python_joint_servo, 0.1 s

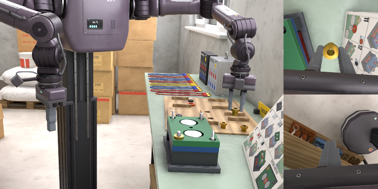R joints 104 71 -121 122 -72 -6 49, 370 -300 167, 0 0 -100, -100 0 0, 0. L joints 96 48 -112 79 -73 7 70, 543 330 173, 0 0 -100, 77 63 0, 29. Torso joints 843. Base. Camera 1185 -591 491, -77 58 -26, 60 80 3
right.servo_j([1.807, 1.237, -2.111, 2.131, -1.255, -0.105, 0.851])
right.gripper.move(0.000)
left.servo_j([1.670, 0.843, -1.956, 1.377, -1.273, 0.122, 1.226])
left.gripper.move(0.029)
torso.move(0.843)
base.move(0.000, 0.000, 0.000)

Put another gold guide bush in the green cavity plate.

right.servo_j([1.807, 1.239, -2.111, 2.132, -1.255, -0.105, 0.851])
left.servo_j([1.680, 0.687, -1.968, 1.338, -1.266, 0.154, 1.370])
left.gripper.move(0.021)
